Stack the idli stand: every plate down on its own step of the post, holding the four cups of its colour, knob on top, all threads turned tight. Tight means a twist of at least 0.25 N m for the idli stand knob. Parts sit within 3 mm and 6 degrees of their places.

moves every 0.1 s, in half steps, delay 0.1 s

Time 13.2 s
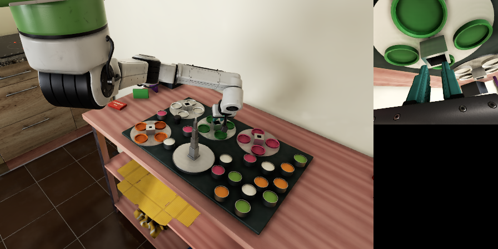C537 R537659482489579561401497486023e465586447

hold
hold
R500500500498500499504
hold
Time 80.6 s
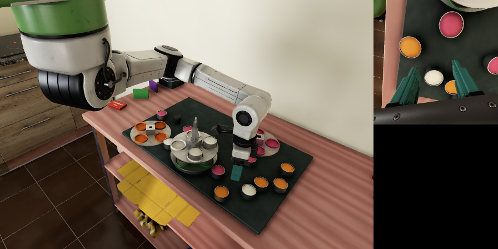C537 R546650389499600500522500597056e483577444

R551544471501470498500e546534464
R530530483501478498500
R513514494498488499500
hold
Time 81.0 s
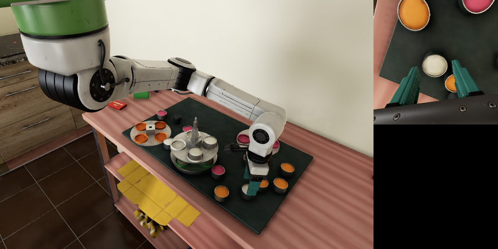C537 R555658384499600501503499600056e494584436

R500500500
hold
R500502500
R499514502501502498500
R499526502
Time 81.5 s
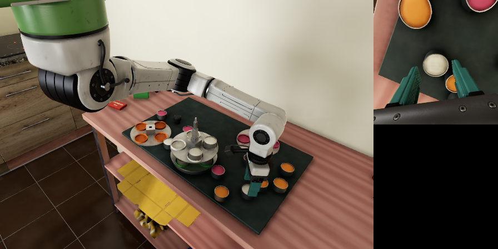C537 R556658384500600500502500600056e494585436

R498530499
R498528499500500500486
R498520499
R500508500
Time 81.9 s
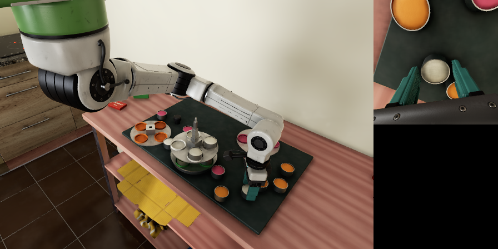C537 R556664384500600500502500600056e493588435

hold
hold
R500500500
hold
R500500500500500500494
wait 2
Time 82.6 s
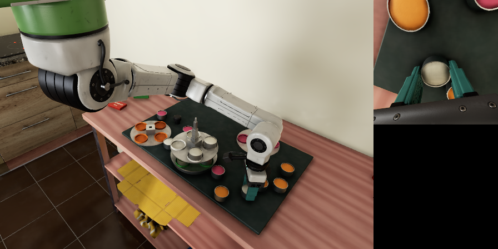C537 R556666384500600500503500600046e493589435

R498486499
R493472501
R472456505500506500500e483472522
R447450512500512500500e464464535
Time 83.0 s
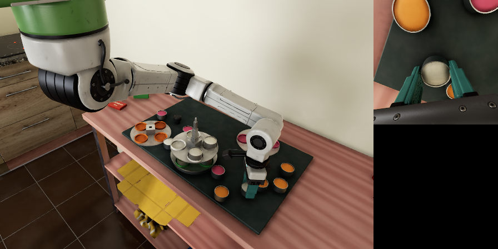C537 R555662384500600500503500600046e493588436

R424448517500516500500e444464542
R409450519499520502500e430466543
R401454520501522503500e424464540
R401458520501524503500e419466537
